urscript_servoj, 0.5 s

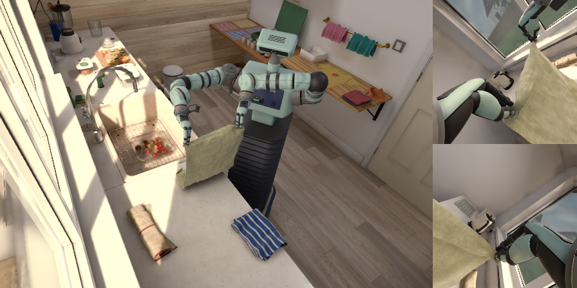R joints 83 54 -49 70 99 -55 8, 677 -174 1282, 42 19 -89, 69 56 45, 0, tips 13 31 105, 18 41 105, 5 41 106. L joints 129 35 -91 99 112 -105 137, 470 -22 1279, 23 5 -97, -95 -23 -23, 0, tips 12 -31 105, 19 -42 106, 3 -42 106. Torso joints 336. Base. Camera 1438 241 2063, -69 -26 -67, -40 92 6
servoj([1.4485, 0.9382, -0.8547, 1.2292, 1.7349, -0.9569, 0.1429]) # right
rq_move(255) # right
set_thumb([0.013, 0.031, 0.105]) # right
set_index([0.018, 0.041, 0.105]) # right
set_middle([0.005, 0.041, 0.106]) # right
servoj([2.2594, 0.6147, -1.5870, 1.7360, 1.9498, -1.8372, 2.3977]) # left
rq_move(255) # left
set_thumb([0.012, -0.031, 0.105]) # left
set_index([0.019, -0.042, 0.106]) # left
set_middle([0.003, -0.042, 0.106]) # left
set_torso([0.336])
set_base([0.000, 0.000, 0.0000])

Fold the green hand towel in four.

servoj([1.4324, 0.8498, -0.9029, 1.1940, 1.5714, -0.8632, 0.1991]) # right
set_thumb([0.015, 0.055, 0.095]) # right
set_index([0.016, 0.026, 0.098]) # right
set_middle([0.004, 0.034, 0.102]) # right
servoj([2.1714, 0.6699, -1.6199, 1.8033, 1.8212, -1.7859, 2.4003]) # left
set_thumb([0.015, -0.055, 0.095]) # left
set_index([0.016, -0.027, 0.098]) # left
set_middle([0.004, -0.034, 0.101]) # left
set_base([0.000, 0.000, 0.0001])
